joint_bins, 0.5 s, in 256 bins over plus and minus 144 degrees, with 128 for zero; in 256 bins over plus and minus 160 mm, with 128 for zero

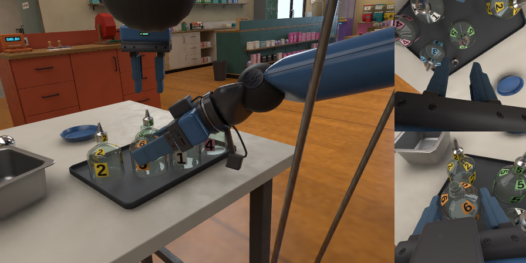R joints -48 -2 77 34 -17 -39, 396 188 74, 45 75 -48, 86 -52 0, 64. L joints -9 14 93 -3 -105 -11, 526 156 160, 5 5 -100, 33 94 6, 35. Torso joints 802. Base. Camera -109 255 282, 90 -28 -34, -32 -95 -5

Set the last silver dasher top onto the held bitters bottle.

128 128 128 128 128 128 147 126 136 107 126 143 169 96 128 128 128 128
